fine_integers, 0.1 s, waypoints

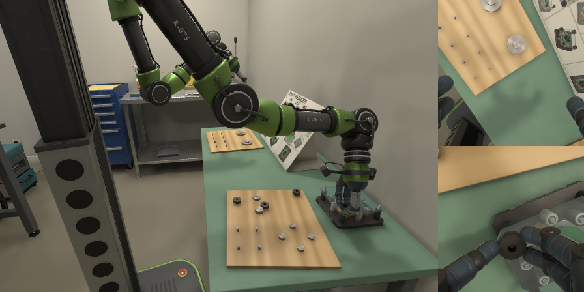R 589 -360 76, 7 10 -99, 50 86 12, 20, tips 0 -19 145, 12 17 146, -12 18 146. L 515 280 306, 18 3 -98, 65 -75 10, 111, tips 0 65 146, 12 -64 147, -12 -64 147. Base. Camera 74 -748 515, 30 86 -41, 94 -34 -3
58853,-36021,7626,7999,29931,1703,1978,0,-1919,14458,1152,1725,14596,-1151,1812,14573,51533,27976,30638,28924,10952,2701,11125,0,6460,14554,1152,-6393,14704,-1151,-6355,14682,0,0,0

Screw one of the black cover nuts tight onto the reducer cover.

58738,-35983,7692,17085,25577,1429,524,0,-976,14182,1151,1164,14431,-1152,1372,14437,51540,28008,30621,28948,10957,2709,11182,0,6536,14561,1152,-6455,14696,-1152,-6368,14668,-16,106,10
